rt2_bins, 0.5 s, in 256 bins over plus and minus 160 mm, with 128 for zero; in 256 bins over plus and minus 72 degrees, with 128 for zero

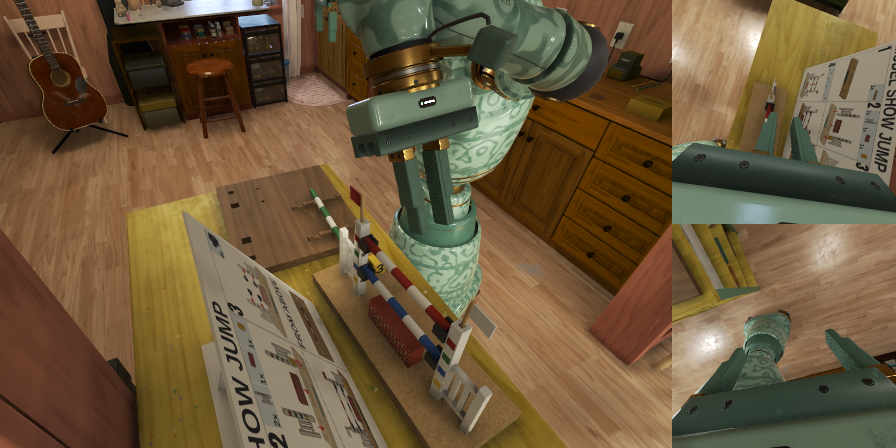R 337 -237 286, 0 0 -100, 0 -100 0, 110. L 498 623 325, -8 48 -87, 98 18 1, 20. Base. Camera 675 860 559, -24 -72 -65, -95 32 -1

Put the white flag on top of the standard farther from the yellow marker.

0 128 128 128 128 128 128 0 135 123 139 128 128 128 209 128 128 128
